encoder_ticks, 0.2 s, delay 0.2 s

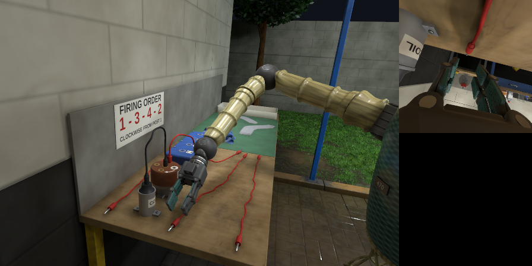R joints 108 41 50 109 -1 -11 89, 745 0 71, 22 83 -52, -97 26 0, 40. Torso joints 585. Camera 597 643 520, 14 -94 -31, -99 -16 5
3273,2511,2615,3288,2036,1922,3060,40,585

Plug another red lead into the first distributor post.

3268,2512,2616,3288,2036,1925,3057,40,585
